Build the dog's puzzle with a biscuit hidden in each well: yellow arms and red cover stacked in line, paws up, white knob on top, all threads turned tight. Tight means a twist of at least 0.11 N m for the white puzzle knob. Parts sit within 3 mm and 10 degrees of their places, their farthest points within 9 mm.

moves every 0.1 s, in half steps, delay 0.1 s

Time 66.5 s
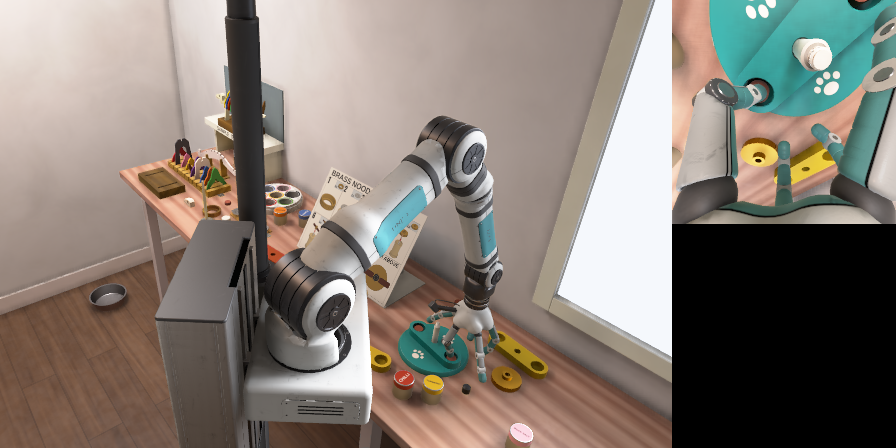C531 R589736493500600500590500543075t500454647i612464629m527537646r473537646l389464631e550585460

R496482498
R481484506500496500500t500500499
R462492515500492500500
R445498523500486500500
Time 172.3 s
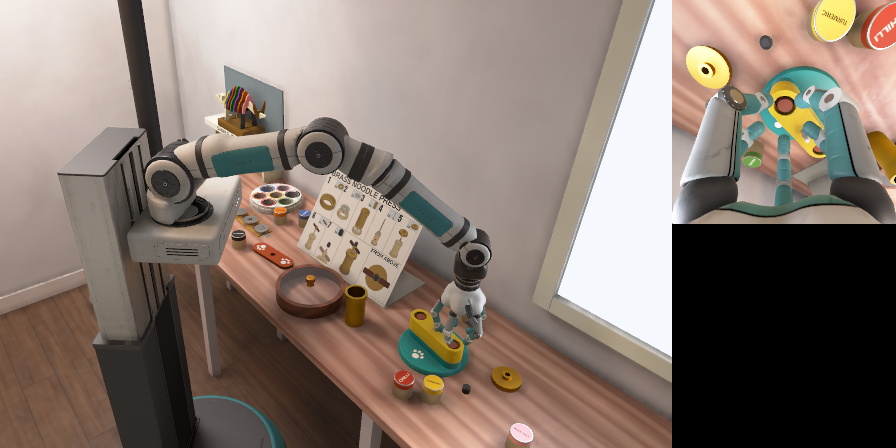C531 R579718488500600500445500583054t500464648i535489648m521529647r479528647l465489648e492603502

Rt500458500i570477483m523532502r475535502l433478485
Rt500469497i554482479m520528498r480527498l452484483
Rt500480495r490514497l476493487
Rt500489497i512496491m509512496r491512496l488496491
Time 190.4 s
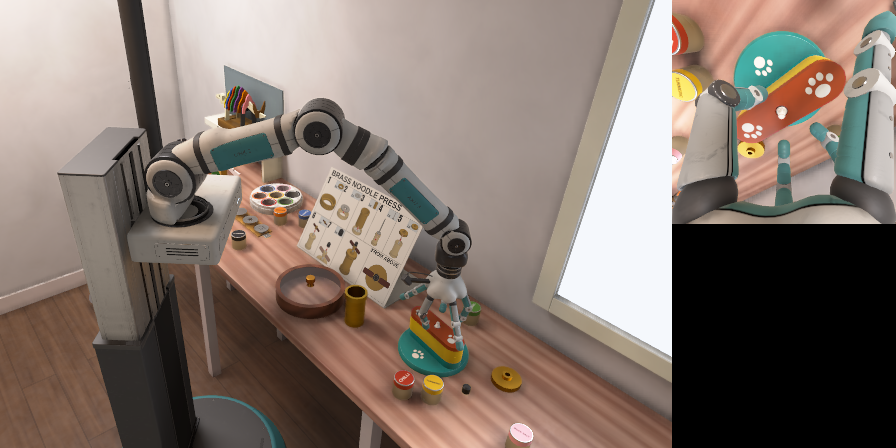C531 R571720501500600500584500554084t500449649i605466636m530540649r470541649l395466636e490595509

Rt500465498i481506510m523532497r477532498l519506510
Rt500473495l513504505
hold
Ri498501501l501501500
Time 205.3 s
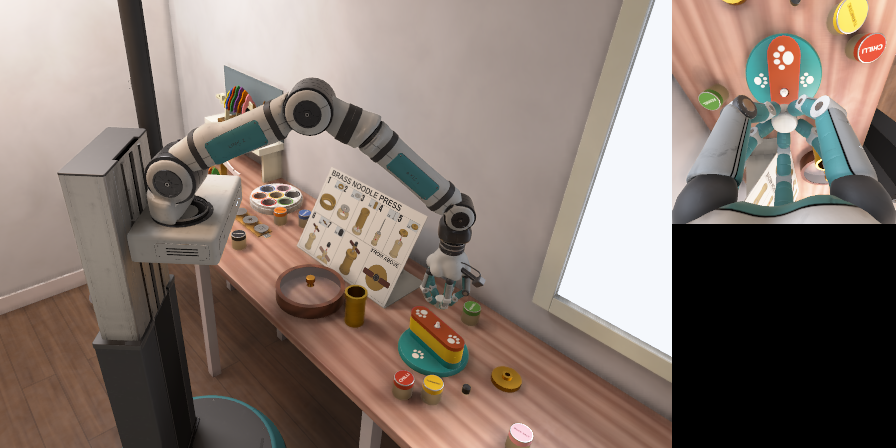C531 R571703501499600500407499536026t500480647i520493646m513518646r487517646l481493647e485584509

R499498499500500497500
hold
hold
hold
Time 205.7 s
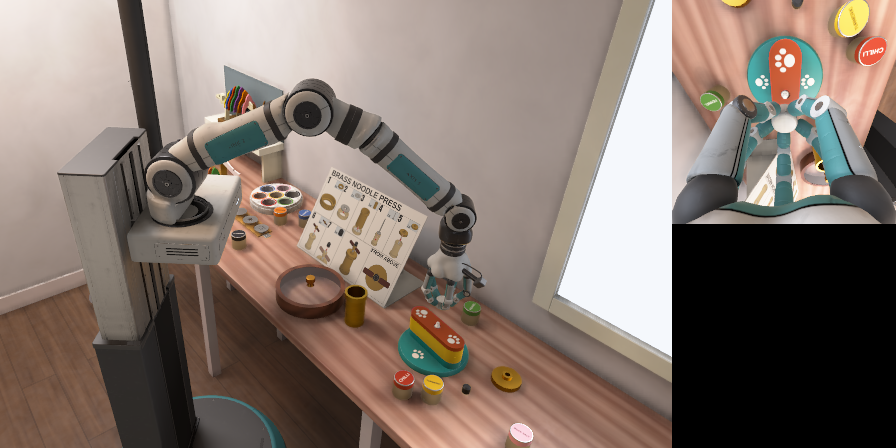C531 R571703501500600500407500536026t500480647i520493646m513518646r487517646l481493647e485585509

hold
R497498500
R494498500
R494498500
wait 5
R497518500
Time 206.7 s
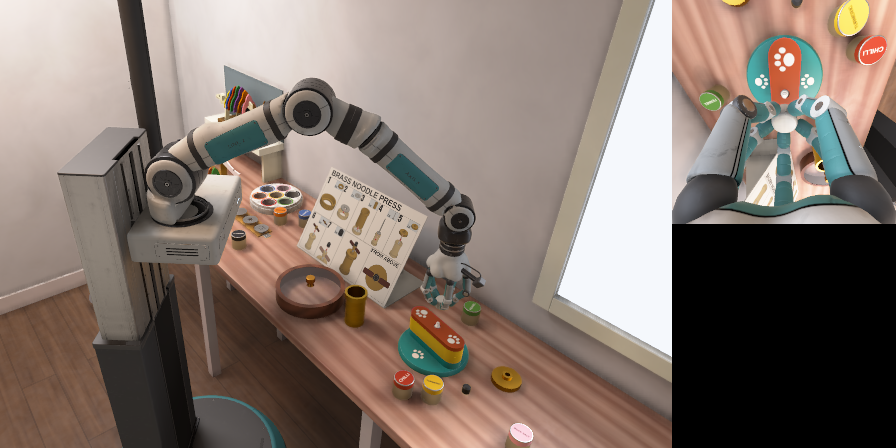C531 R570703501500600500407500536026t500480647i520493646m513518646r487517646l481493647e485584509

R497538500
R499550499
R499550499
R496540498
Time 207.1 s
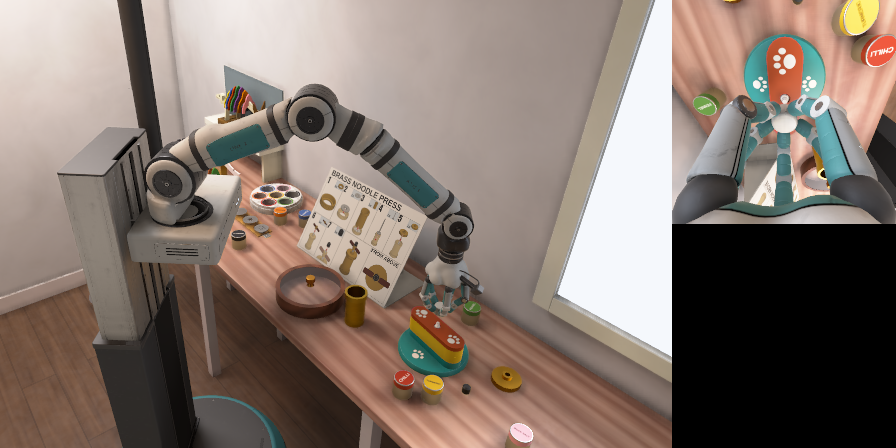C531 R571710501500600500407500536026t500480647i520493646m513518646r487517646l481493647e487588509

R496528498t500512494i485506492m491487492r509489493
R499516499
R499510499
R499504499
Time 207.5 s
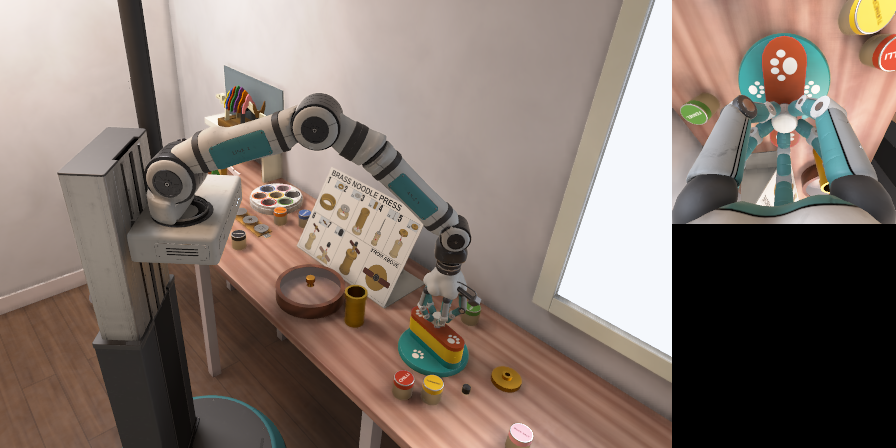C531 R571717501500600500407500536026t500480647i520494646m513518646r487517646l481493647e489593508

R497504500
R497502500
hold
hold
R497502500500544500500t500510495i488503494m493488494r507491495l512504494
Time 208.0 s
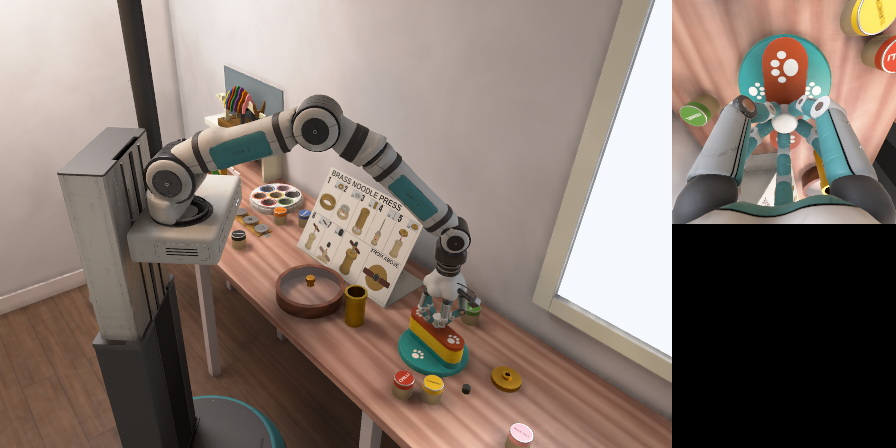C531 R571718501501600500407500536026t500480646i521494646m513518646r487517646l481493647e489593508

R497502500500588500500t500507497i491502496m495491496r505494497l509503496
R497500500501606501500i492502496m496492496r504495497l508503496
R497500500501608501500t500506497i493502497m496493496l506502497
R497500500500608500500t500506497i494503497m496494497r503496498
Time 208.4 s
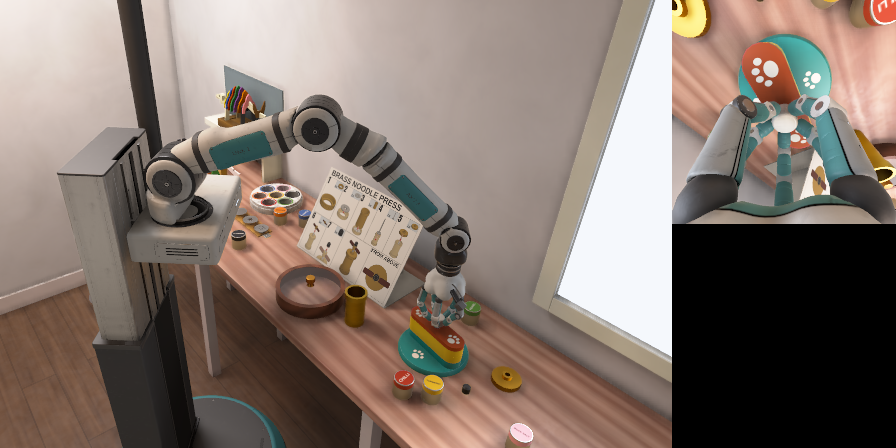C531 R571718501500600500435500576027t500479647i521493647m514518647r487518646l480494647e489593508

R497500500500608500500t500505497l505501497
R497500500500608500500t500505498r502496499l505501498
R497500500500608500500i494502498m496495498
R497500500500606500500i495502498r502497498
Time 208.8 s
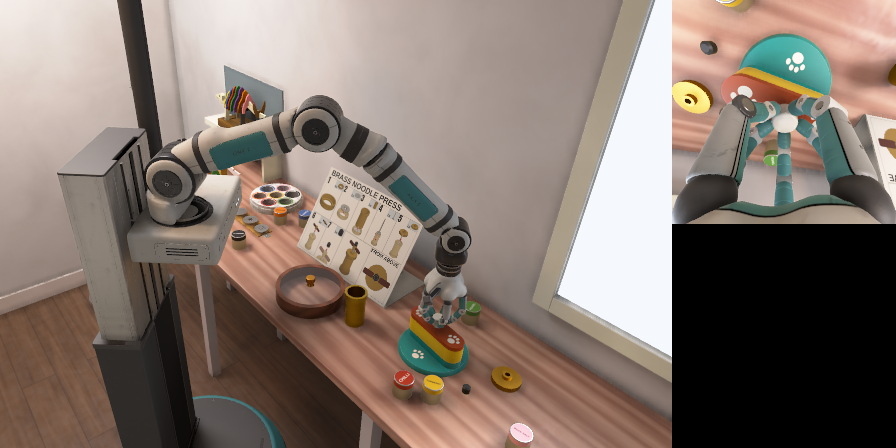C531 R570718501500600500519500598028t500479647i521493647m514518647r487518647l480493647e489593508

R499500501501606499500
R499502501501608499500
R499500501500608500500
R499500501500606500500
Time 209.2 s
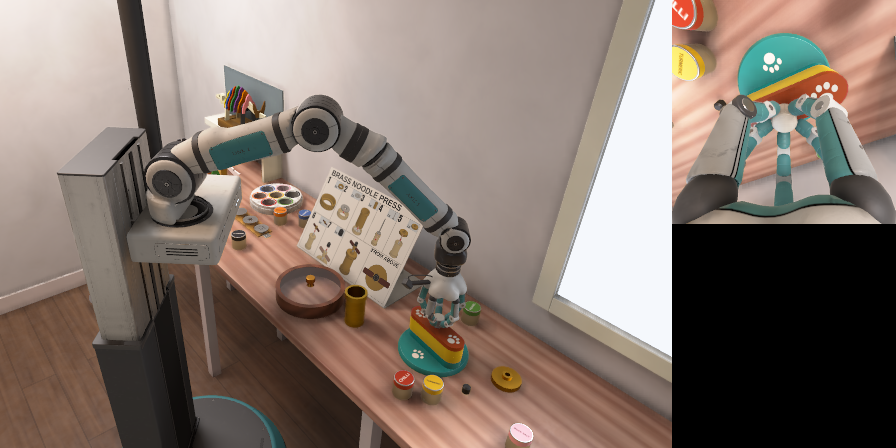C531 R570718501500600500583500556028t500479647i521493647m513518647r487518646l480493647e489593508

R500502500500606500500
R500500500501608499500
R500500500501608499500
R500500500501606499500
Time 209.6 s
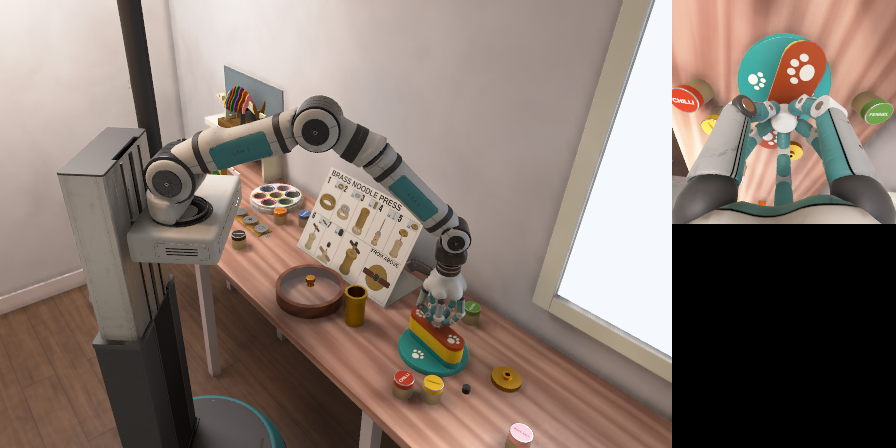C531 R570718501500600500598500481028t500479647i521493647m513518647r486518646l480493647e490593508

R500500500500606500500
R500500500500608500500
R500500500500608500500
R499500499501606499500
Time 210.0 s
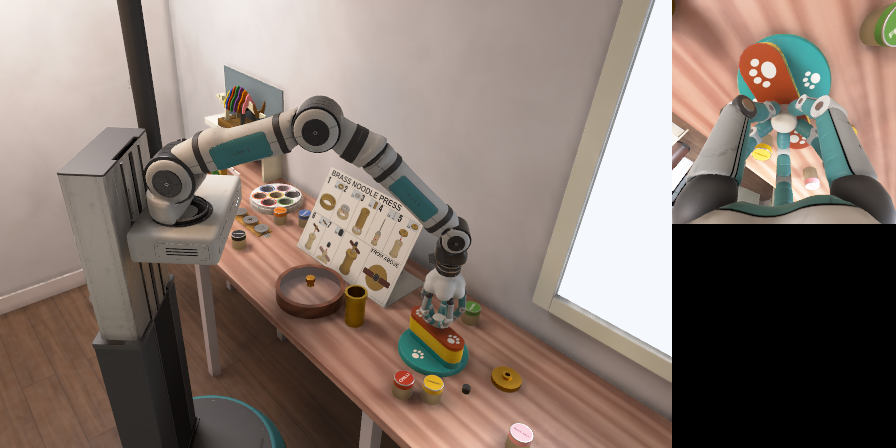C531 R570718501499600500564500423028t500479647i521493647m513519647r486518646l479493647e490593508

R499500499500606497500
R499500499499608499500
R499500499500608500500
R499500499500606500500m498494497r504497499l505503497
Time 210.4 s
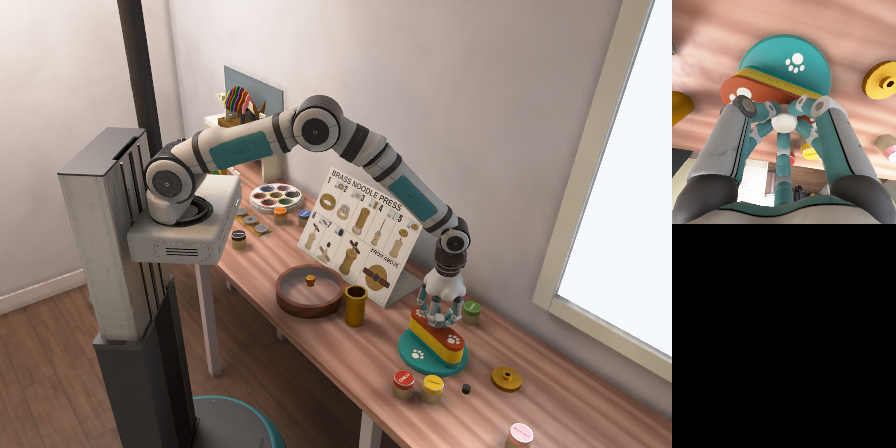C531 R570718501500600500482500402028t500479647i521494647m513519647r486518646l479493647e490593508

R499500499500606500500
R499500499500608500500
R497500497500608500500
R497500497500606500500
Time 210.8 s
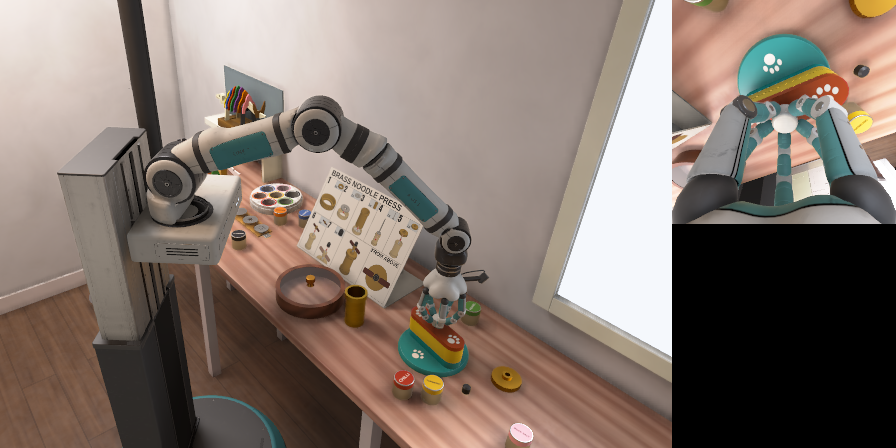C531 R571718501500600500424500436028t500480647i521494647m513519647r487519647l479494647e490593509

R497500497500580500500
R497500497500538500500r502496498l505501498
hold
hold
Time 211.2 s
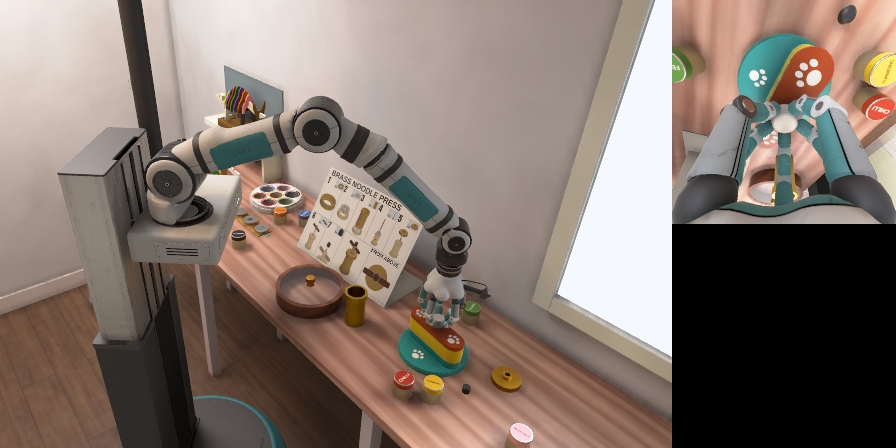C531 R571718501500600500401500486028t500479647i521493647m514519647r487519647l479494647e490594508

Rt500503499i497501499m498496498r502498499l504501499
R497498500t500501500i499500500m499499500r501499500l501500500
Rt500499500i501500500m501500500r500501500l499500500
Rm501501500
Rr499501500
R497498497500494500500t500499500i501500500m501501500r499501500l499500500
R497498497501456499500t500496500i504499500m502503500r498503500l497499500
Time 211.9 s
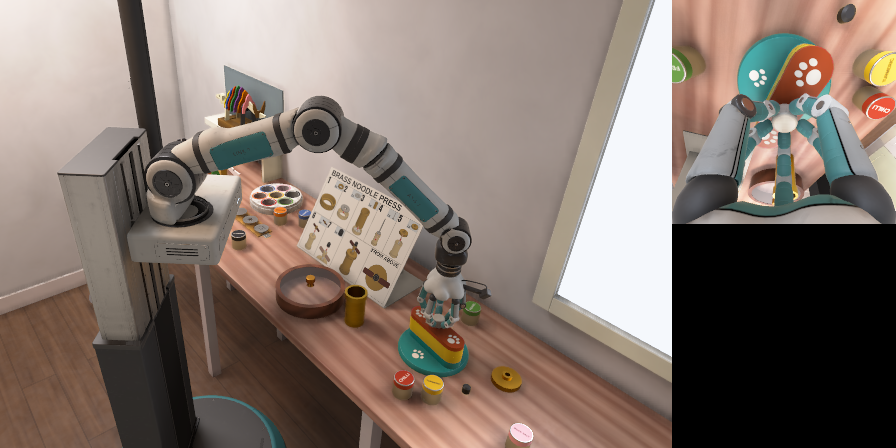C531 R571718501500600500401500486031t500478647i522493647m514520647r486519647l478493647e490593508

R499498499501416499500t500493500i506498500m503504500r497504500l495498500
R499498499500398500500i504498500m502503500r498503500
R497498500500394500500t500497500
R497498500500392500500
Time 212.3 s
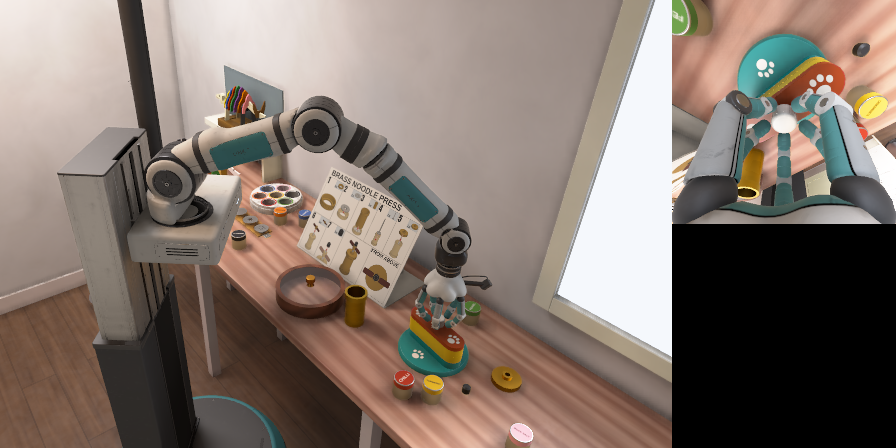C531 R571718501500600500420500440040t500472647i527492647m517523647r484523647l474492647e490593508

R499498499500392500500
R499498499500392500500
R499498499501394499500
R497498500501394499500
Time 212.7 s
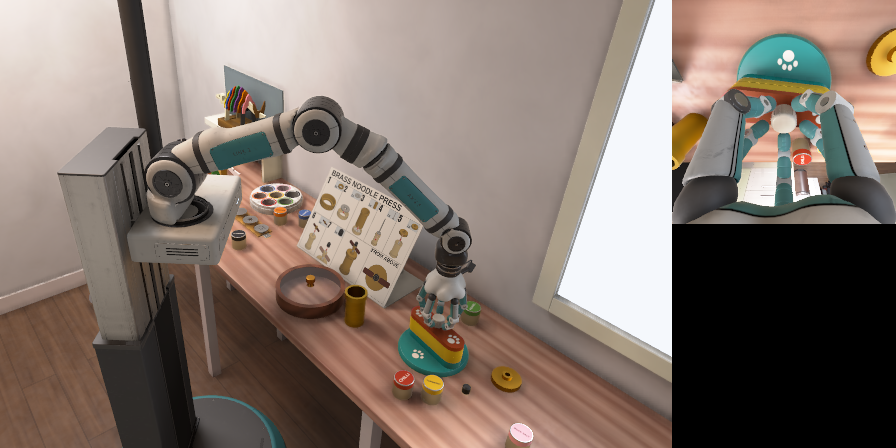C531 R570718501500600500496500400041t500471647i527491647m517523647r483523647l473491647e490593508

R497498497500392500500
R499498499500392500500
R499498499500392500500
R497498500500394500500
